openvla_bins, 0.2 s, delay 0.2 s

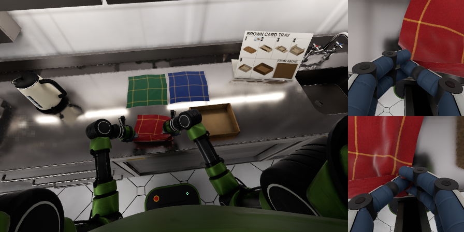R -11 89 841, -2 32 95, 100 -7 5, 0, tips 0 -4 144, 12 0 146, -12 4 147. L -226 116 826, -3 32 95, 99 -13 8, 0, tips 0 1 143, 12 -3 147, -12 0 145. Base. Camera 873, 0 -48 -88

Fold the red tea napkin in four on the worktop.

130 127 131 128 129 130 1 128 128 128 128 128 128 128 128 128 129 122 132 127 129 127 0 128 128 128 128 128 128 128 128 128 128 128 128
